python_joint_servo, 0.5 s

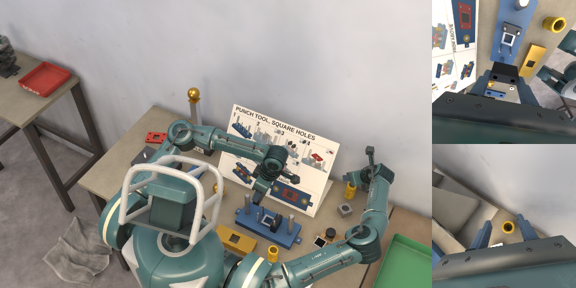R joints 105 42 -122 58 -40 49 -49, 669 -301 125, 43 44 -79, 71 -70 0, 54. L joints 111 -5 -95 79 111 -102 -6, 396 -60 198, -1 24 -97, -100 -5 0, 56. Torso joints 317. Base. Camera -396 -442 1429, 55 38 -75, 52 -85 -5
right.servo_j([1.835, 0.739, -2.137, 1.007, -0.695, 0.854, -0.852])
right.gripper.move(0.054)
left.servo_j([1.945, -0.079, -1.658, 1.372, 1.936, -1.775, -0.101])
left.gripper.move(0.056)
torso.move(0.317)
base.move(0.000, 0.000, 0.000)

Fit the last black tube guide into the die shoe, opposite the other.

right.servo_j([1.835, 0.740, -2.137, 1.009, -0.695, 0.853, -0.852])
left.servo_j([1.843, -0.099, -1.714, 1.389, 1.841, -1.697, -0.121])
left.gripper.move(0.046)
